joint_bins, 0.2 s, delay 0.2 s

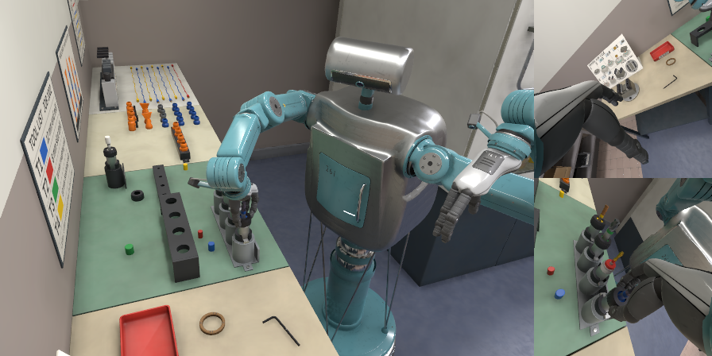R joints 121 -17 -137 36 154 -115 -164, 500 -29 986, 0 0 -100, -91 -42 0, 36, tips 15 22 124, 24 73 125, 6 73 126. L joints 36 90 34 120 102 -109 32, 339 411 1181, 0 0 -100, -100 0 0, 96, tips 15 12 123, 21 -106 124, 4 -106 125. Torso joints 234. Base. Camera 980 618 1604, -56 -65 -52, -77 63 4

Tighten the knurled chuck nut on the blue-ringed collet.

123 167 171 167 116 168 218 50 129 129 128 128 127 128 128 127 128 128 128 128 128 128 128 128 255 128 128 128 128 128 128 128 128 128 128 128 128 128
